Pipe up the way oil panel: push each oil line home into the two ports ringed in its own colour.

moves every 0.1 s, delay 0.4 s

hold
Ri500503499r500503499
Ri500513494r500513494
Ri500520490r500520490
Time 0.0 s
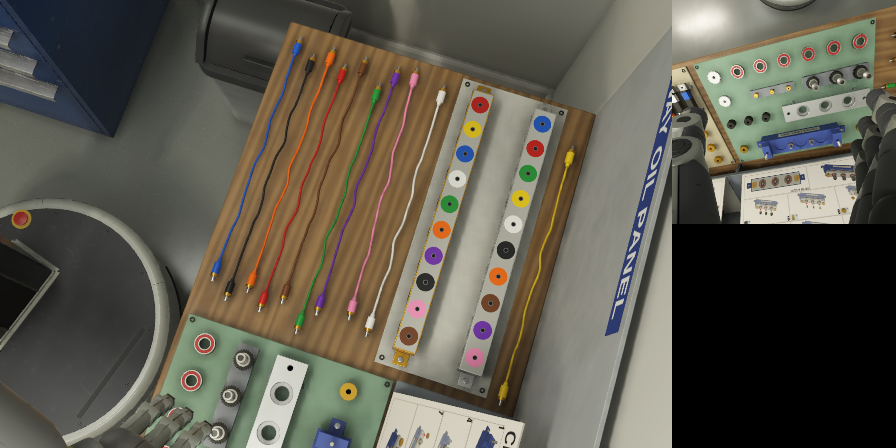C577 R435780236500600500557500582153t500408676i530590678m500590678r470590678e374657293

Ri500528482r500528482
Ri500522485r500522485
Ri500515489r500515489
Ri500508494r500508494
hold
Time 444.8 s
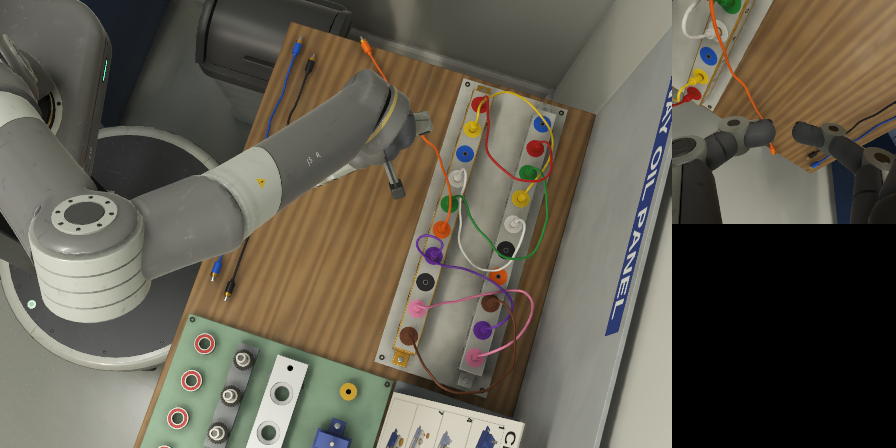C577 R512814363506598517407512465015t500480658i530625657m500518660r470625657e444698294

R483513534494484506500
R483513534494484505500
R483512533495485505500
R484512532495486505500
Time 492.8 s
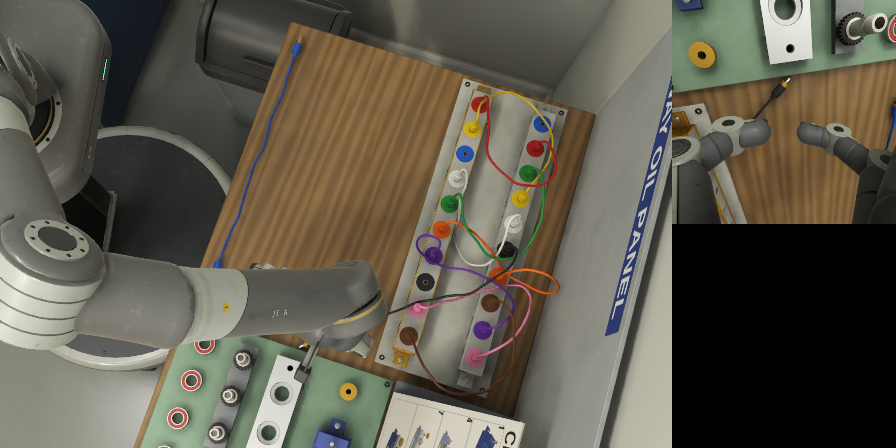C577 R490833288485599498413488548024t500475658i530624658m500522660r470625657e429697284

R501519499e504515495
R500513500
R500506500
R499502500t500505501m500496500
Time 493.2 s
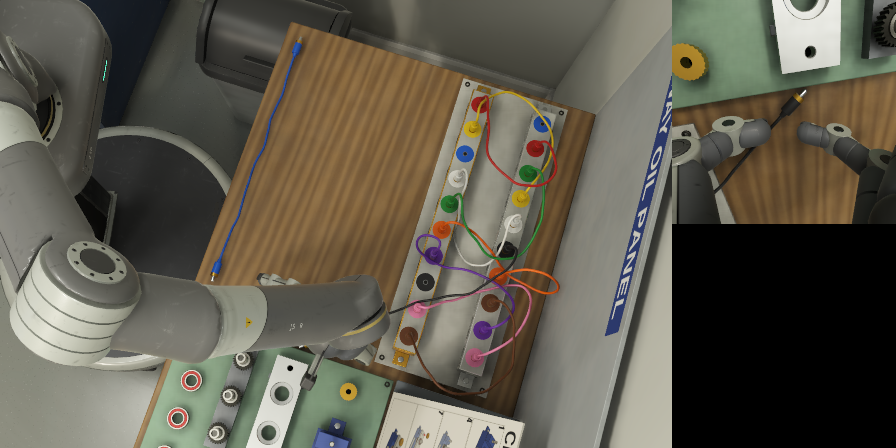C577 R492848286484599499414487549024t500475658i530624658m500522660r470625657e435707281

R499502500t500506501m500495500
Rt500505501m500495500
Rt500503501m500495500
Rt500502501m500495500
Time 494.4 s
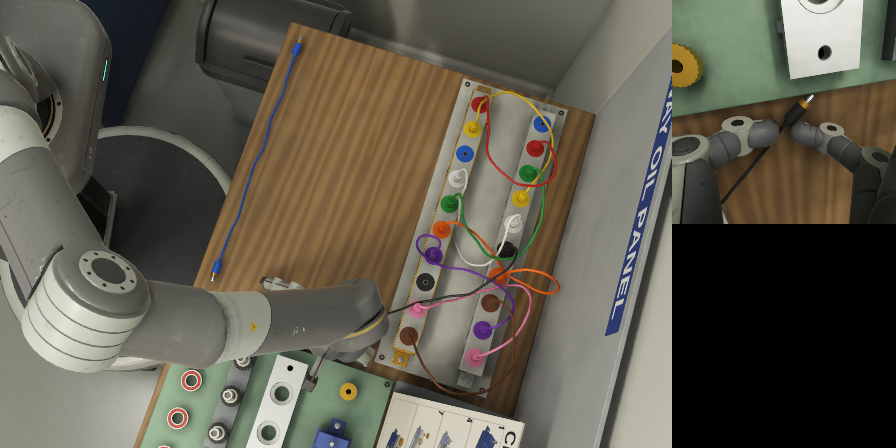C577 R492850286485599498414488549010t500484657i530624658m500517660r470625657e435709280

Rt500503501
Rt500503500
Rt500503500
Rt500503500
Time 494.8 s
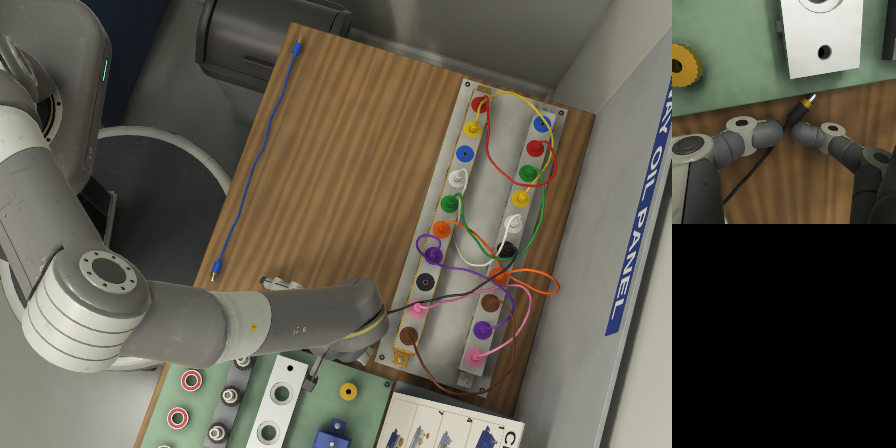C577 R492850286485599498414488549008t500487658i530624658m500518660r470625657e435710280

Rt500503500
Rt500503500
Rt500503500
Rt500503500
Rt500503500
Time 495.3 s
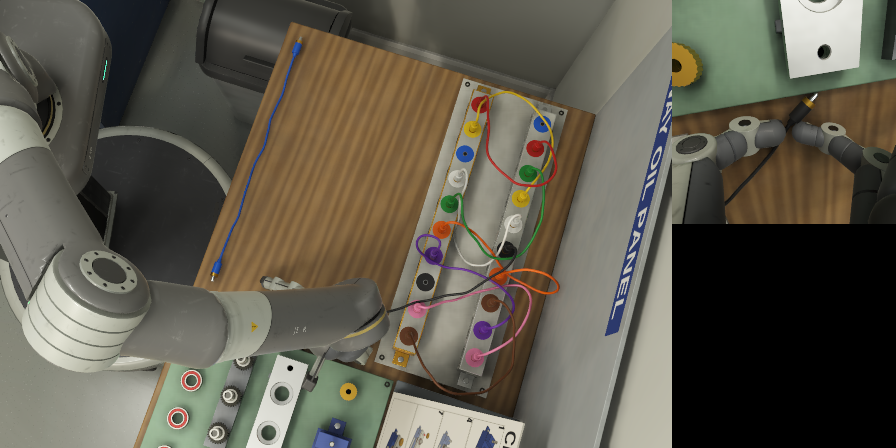C577 R492850286485599498414488549005t500490658i530624658m500518661r470625657e435710280

Rt500503500
Rt500500499i500500499m500497499r500499501
Rt500501499i500498501m500494498r500496504
Ri500497502r500494505
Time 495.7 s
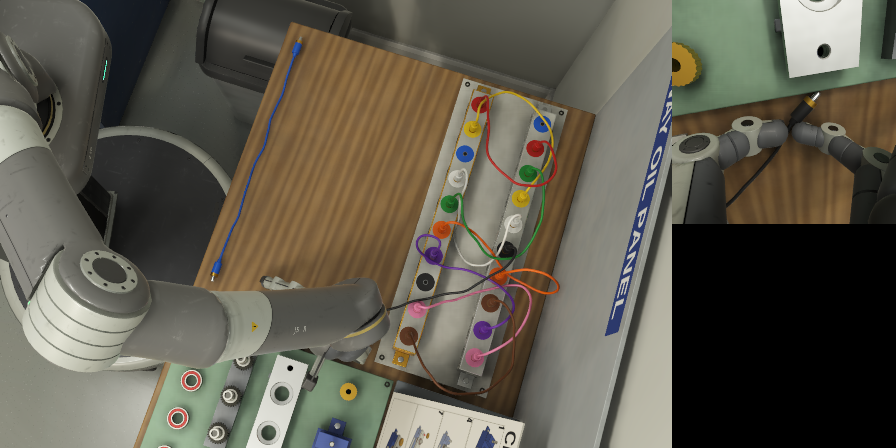C577 R492850286485599499414488549002t500492658i530624658m500517660r470625657e435710280

Rt500501499i500499501
R499499499
R499497499i500502498r500496503
R499493499r500496503
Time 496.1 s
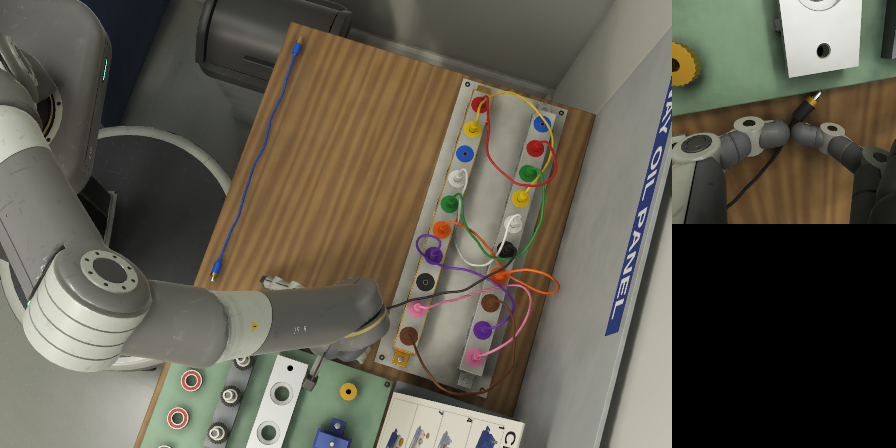C577 R492850286485599499414488549000t500493657i530618663m500516659r470622660e435710280

R499489499r500496503
R500483499t500502499
R500479500r500498501
R500479500t500503499i500503498m500496498r500495503
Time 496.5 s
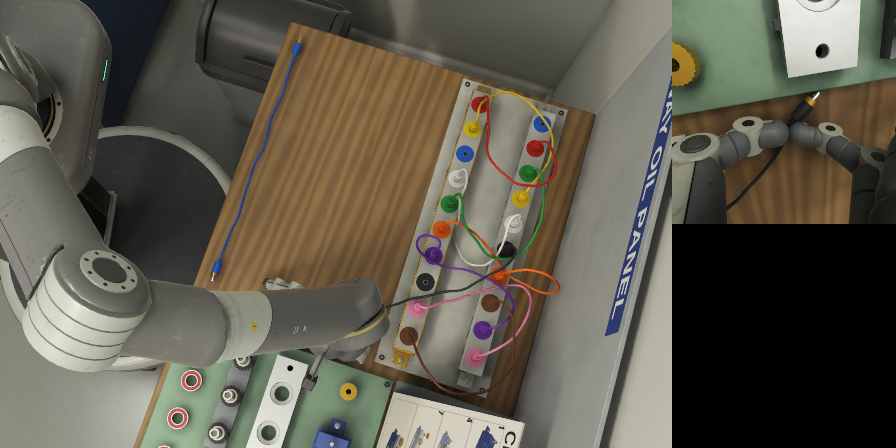C577 R492849286485599498414488549000t500492657i530616665m500515660r470617664e435708280

R500482501t500503498i500499500m500495497r500492505
R500490501i500498502r500492505
Ri500496503r500492505
Ri500498501r500492505
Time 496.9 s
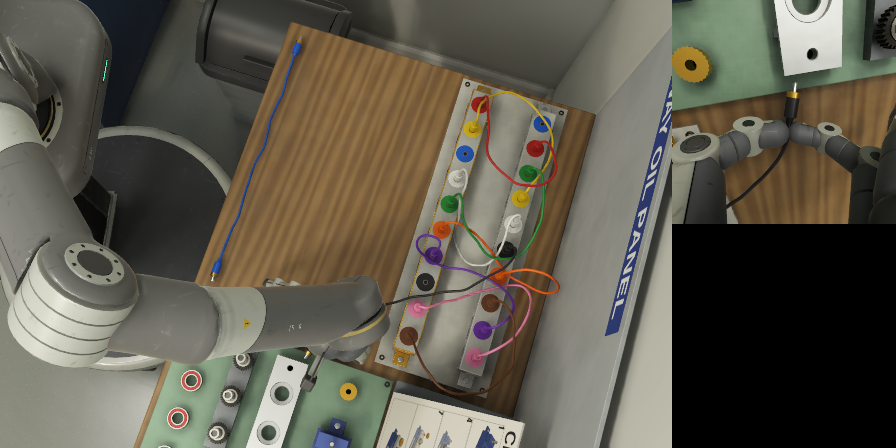C577 R492840286485599498414488549000t500493657i530614666m500514659r470613666e432703282

Ri500498501r500492504
Rr500492504
R502496502501501499500i500496502
R504488506503502496500i500495503r500496502
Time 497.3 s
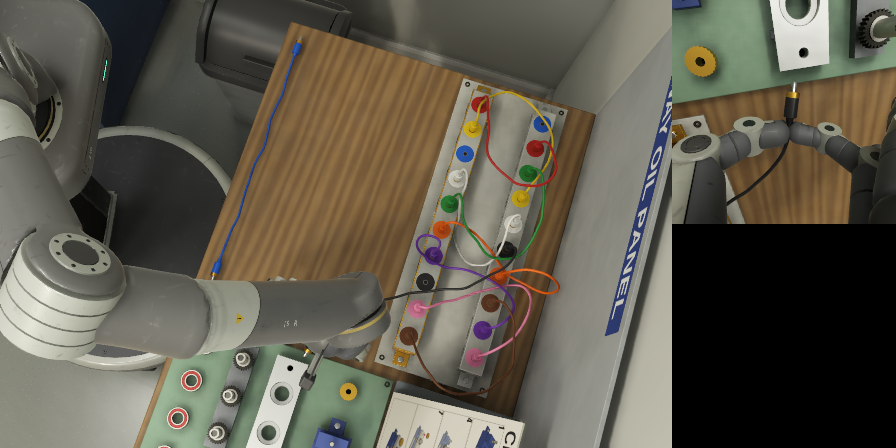C577 R492838286485599499414487549000t500493657i530610669m500514659r470604672e431701283

R506479512506504493500i500494503
R508471517508506490500i500495503e472486494
R510466520510508488500t500503498i500496502m500494497
R511464522511508488500t500504498i500496502m500493497
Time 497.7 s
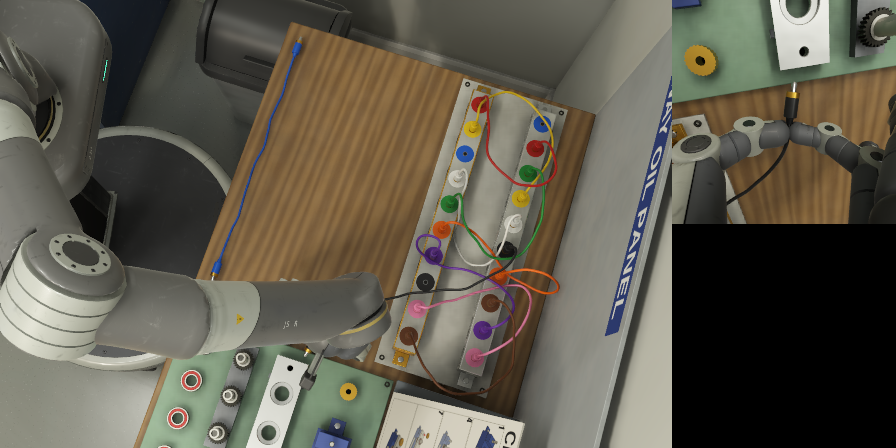C577 R493835287488599501414489550000t500493657i530606671m500514659r470596676e429699282

R512464522511508487500t500505497m500491496e462496488
R513466522512508487500t500506497i500497501m500490495e458508481
R514469519512508487500t500507496i500497501m500489494e462514480
R516473517512508487500t500508495m500487493e469513484
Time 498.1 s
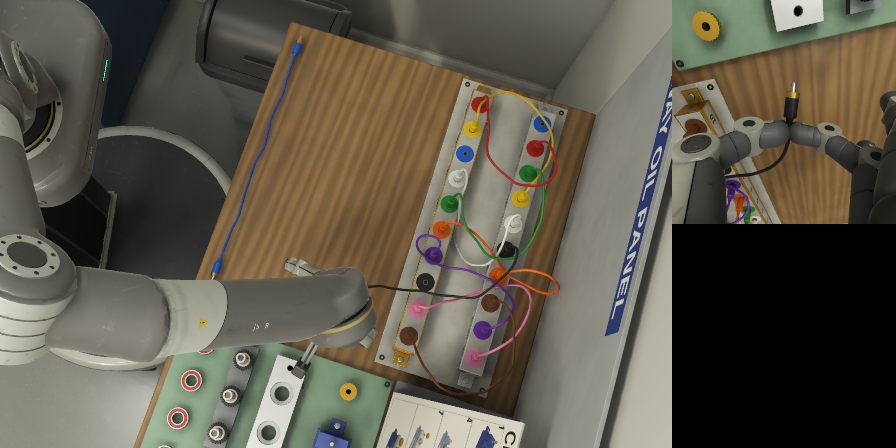C577 R497823295503599513418495557000t500493657i530601674m500514659r470595676e416692281

R519478516512508487500i500497501e475517485
R522484513511508487500e478528481
R525491509511508487500e485533481
R529498505511508487500e493534483
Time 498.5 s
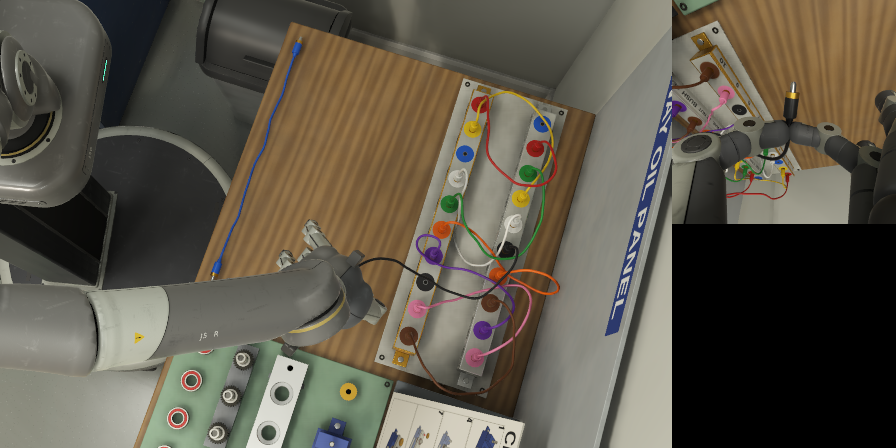C577 R505807305527592528427501568000t500493657i530596676m500514659r470595676e400695274

R534506502511508487500e499539483
R537515498511508487500e504546483
R537522495510508487500
R533526495509508488500
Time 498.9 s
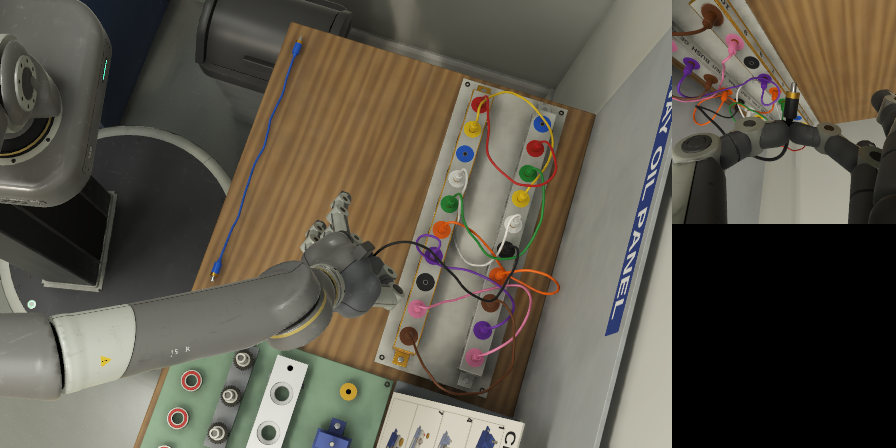C577 R514802309545581537435502576000t500493657i530594676m500514659r470595676e394707267

R527528497507506491500
R518529498505504494500
R510528499503503496500
R504527500
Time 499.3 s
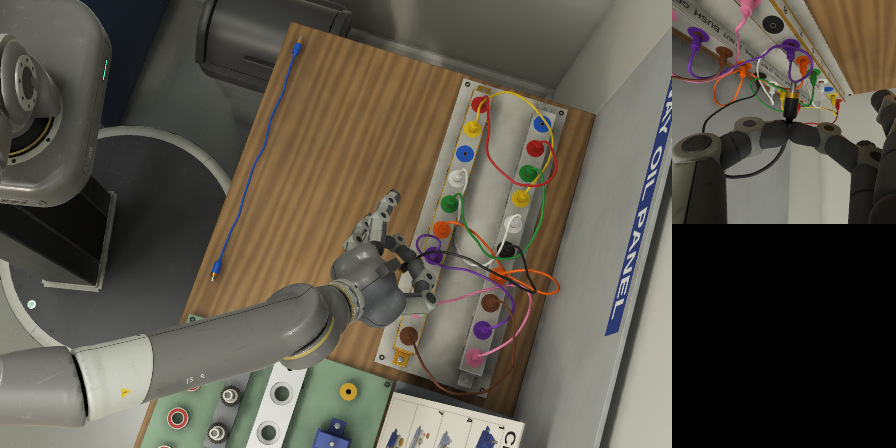C577 R531808308564565542445501583000t500493657i530594676m500514659r470595676e397729261

R501525500
R500522500t500506496m500490495r500499500
R500516500t500503498i500499500m500494497
hold
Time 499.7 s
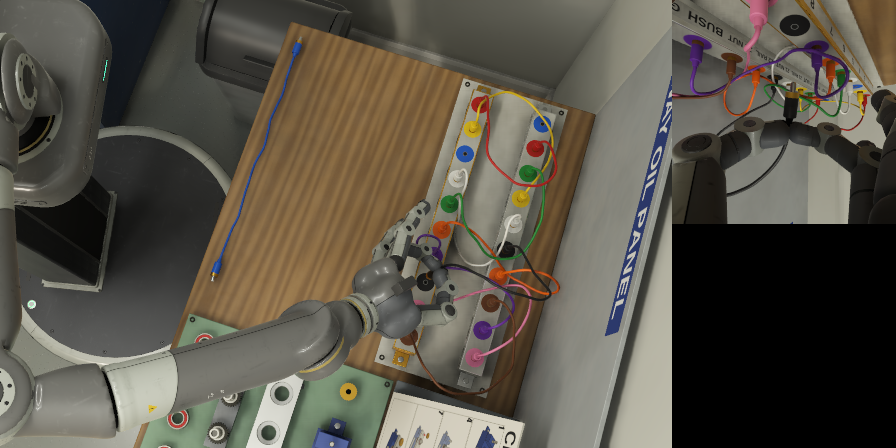C577 R538820307571556542450499586000t500493657i530594676m500514659r470595676e400744259

hold
Ri500501500
hold
hold
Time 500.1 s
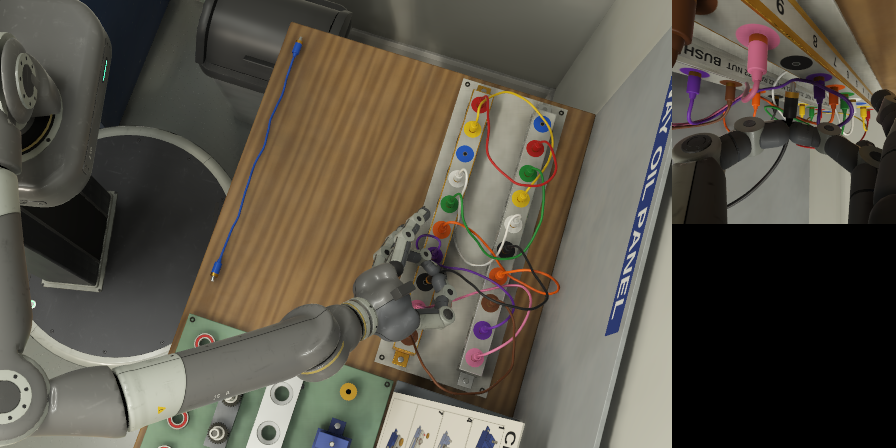C577 R539828307572556542450500586000t500493658i530593676m500514660r470594676e400750259

hold
hold
hold
hold
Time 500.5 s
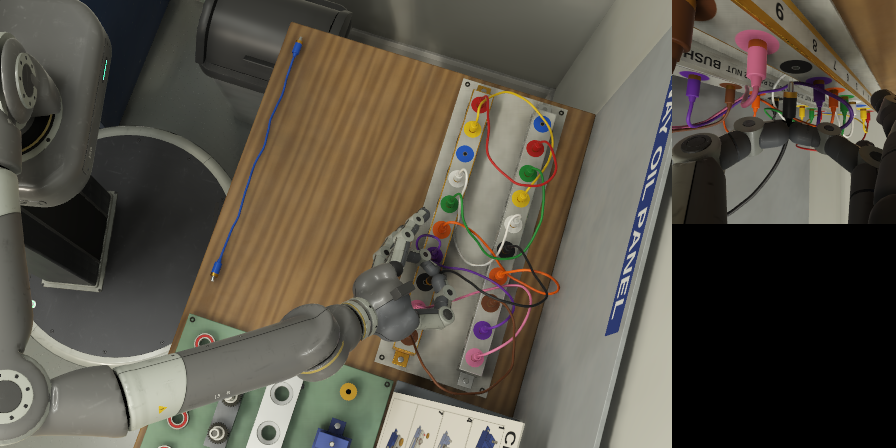C577 R538828307571556542450500586000t500493658i530594676m500514660r470594676e401749259

hold
hold
hold
hold
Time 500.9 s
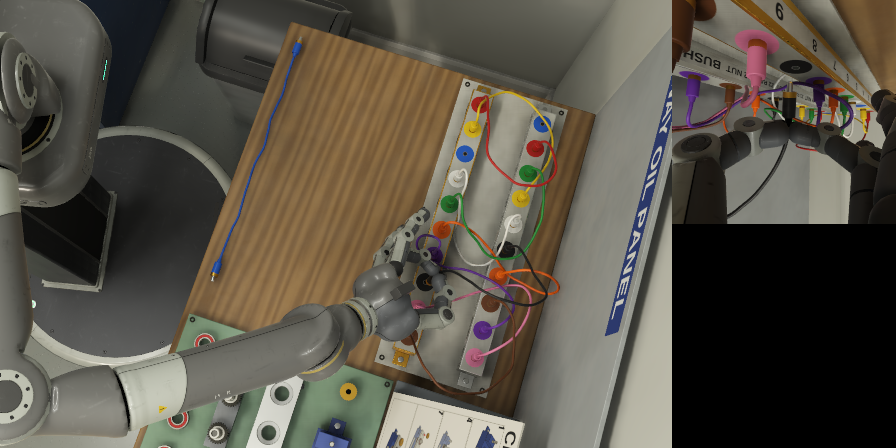C577 R538828307571556542450500586000t500493658i530594676m500514660r470594676e401749259

hold
hold
hold
R499504503
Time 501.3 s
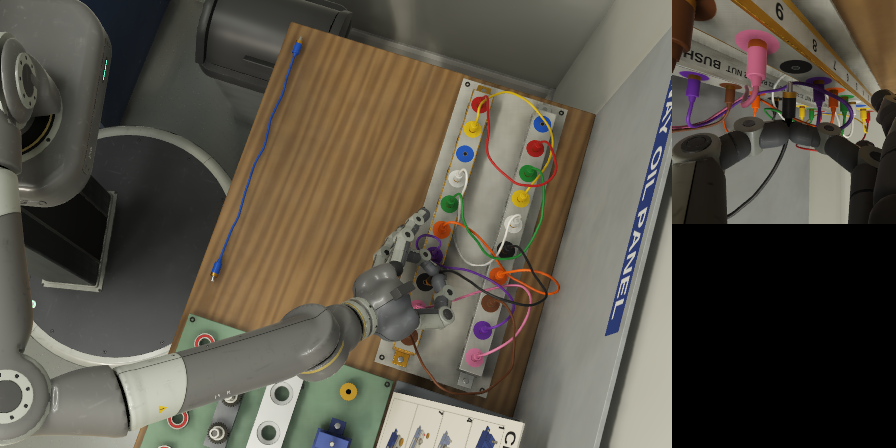C577 R538828307571556542450500586000t500493658i530594676m500514660r470594676e401749259

R499508505
R500508504r500501500
R501506501
R500505500
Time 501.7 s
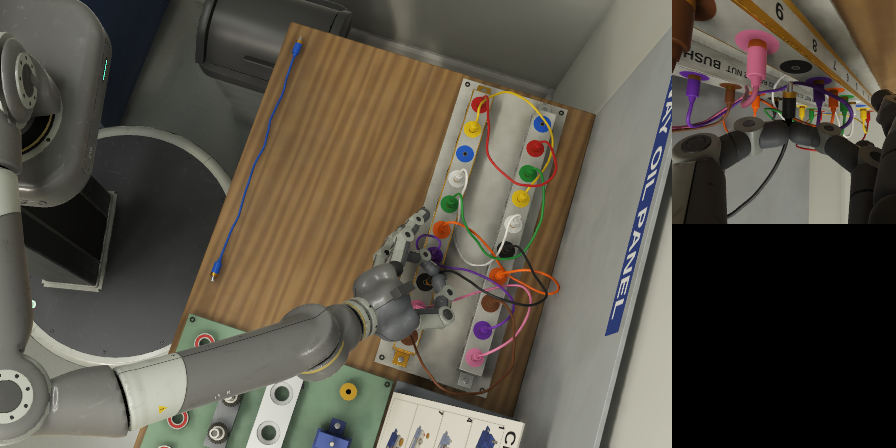C577 R538829308571556542450500586000t500493658i530594676m500514660r470594676e401749259

R499505500
R498503499
R496502497t500504498
R495502496t500505497m500492496
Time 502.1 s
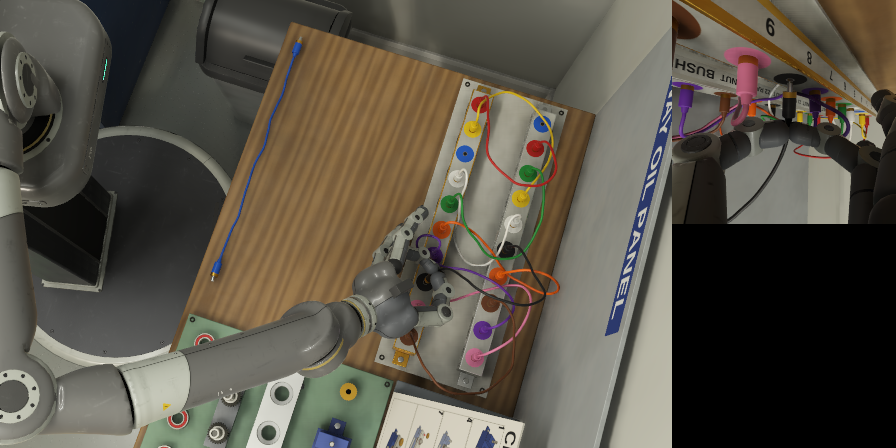C577 R538832309572556542450500586000t500493658i530594676m500514660r470595676e402751260

R494502496t500506496m500491495
R494503497t500507496m500489495
R495503497t500508495m500488493
Rm500487493
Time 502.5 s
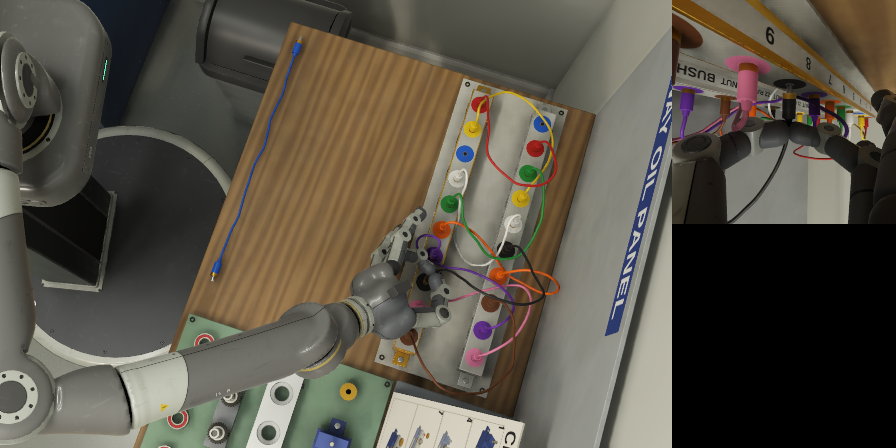C577 R537832308572556542450500586000t500493658i530594676m500514660r470595676e400752260

R498503499
hold
hold
hold
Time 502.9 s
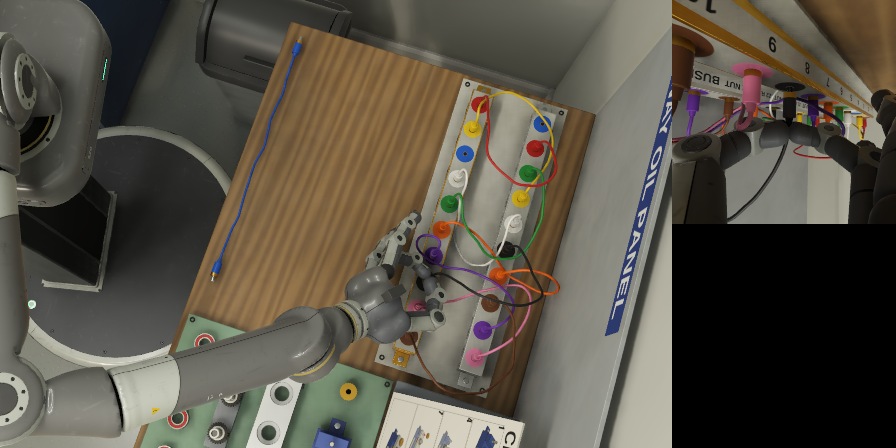C577 R536832307572556542450500586000t500493658i530594676m500514659r470595676e398753259

hold
R499504500
R499506500
R499510500
R499513500
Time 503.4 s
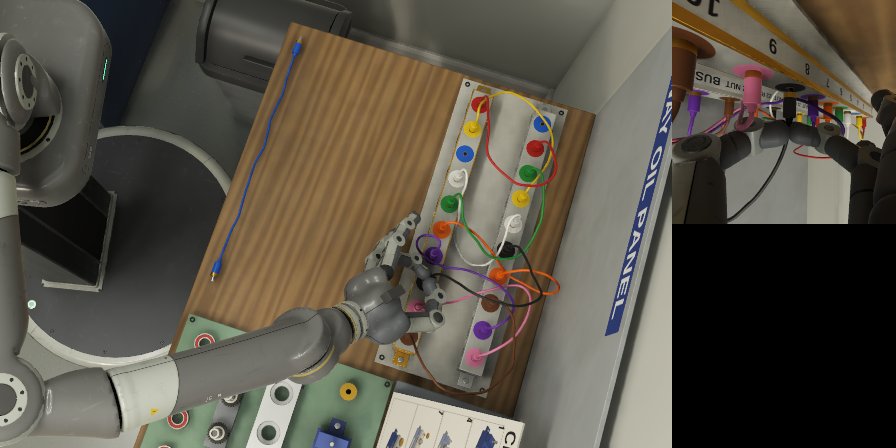C577 R535832307572556542450500586000t500493658i530594676m500514659r470595676e398753259

R499514500
R499512500
hold
hold
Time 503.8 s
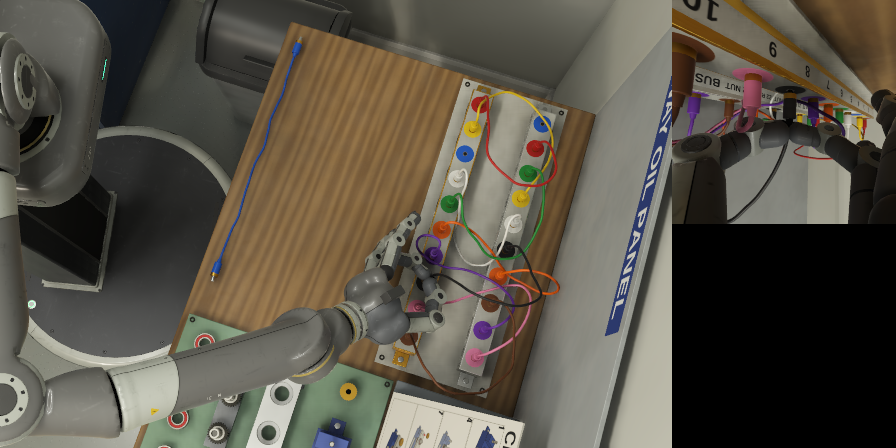C577 R536834307572556542450500586000t500493657i530594676m500514659r470595676e398754259

R498506500
R499503500i500501500
R499502500t500503497i500508496m500491495r500508496
Rt500494499i500517491m500498499r500517491
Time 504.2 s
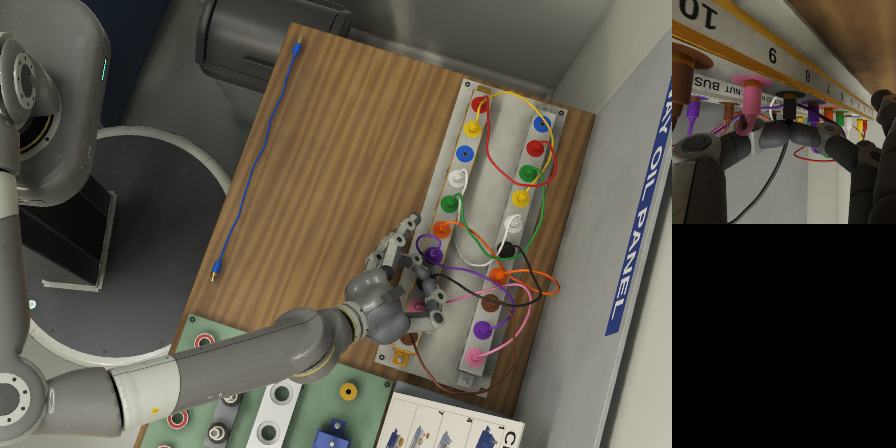C577 R536834307572556542450500587000t500493657i530594676m500514659r470595676e398755259

Rt500488501i500522486m500503501r500522487
Rt500487501i500520486m500505501r500519487
Rt500488502i500515488m500506502r500514489
Rt500491500i500509493r500509492
